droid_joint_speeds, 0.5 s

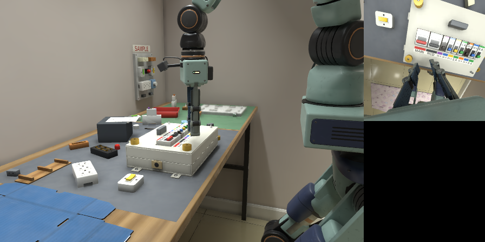R joints -43 19 -29 128 15 36 154, 381 100 900, 0 -1 -100, 48 -88 1, 36. Torso joints 339. Base. Camera 140 797 1093, 36 -90 -23, -93 -36 -2

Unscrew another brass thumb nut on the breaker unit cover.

[-0.51, 0.15, -0.35, -0.09, 0.27, 0.08, 0.58, 0.74, 0.000, 0.000, 0.000, 0.000]
